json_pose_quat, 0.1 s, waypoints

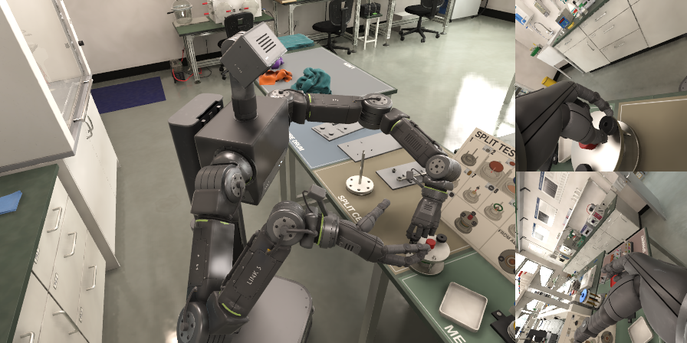R 475 -272 409, 69 73 5, 71 -65 -27, 81, tips 13 -10 103, 18 89 104, 3 90 105, -11 90 102, -24 88 86. L 538 22 98, 0 -1 -100, 21 98 -1, 5, tips 1 -26 105, 25 -50 106, 6 -38 58, -8 -35 52, -18 -34 47. Base. Camera 434 -729 852, -36 72 -60, 92 39 -8
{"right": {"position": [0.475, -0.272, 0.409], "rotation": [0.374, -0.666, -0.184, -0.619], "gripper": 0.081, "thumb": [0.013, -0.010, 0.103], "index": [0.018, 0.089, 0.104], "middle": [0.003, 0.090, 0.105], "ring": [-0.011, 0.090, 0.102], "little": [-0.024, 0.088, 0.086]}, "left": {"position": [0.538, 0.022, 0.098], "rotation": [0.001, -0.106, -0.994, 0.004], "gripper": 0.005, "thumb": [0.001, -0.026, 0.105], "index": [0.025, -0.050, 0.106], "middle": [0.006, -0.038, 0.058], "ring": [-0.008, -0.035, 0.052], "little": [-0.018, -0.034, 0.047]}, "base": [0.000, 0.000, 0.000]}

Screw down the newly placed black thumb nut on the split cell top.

{"right": {"position": [0.476, -0.273, 0.408]}, "left": {"position": [0.538, 0.021, 0.098], "rotation": [0.002, -0.102, -0.995, 0.002], "gripper": 0.015, "thumb": [0.005, -0.018, 0.105], "index": [0.019, -0.059, 0.106], "ring": [-0.009, -0.035, 0.051], "little": [-0.017, -0.034, 0.047]}}
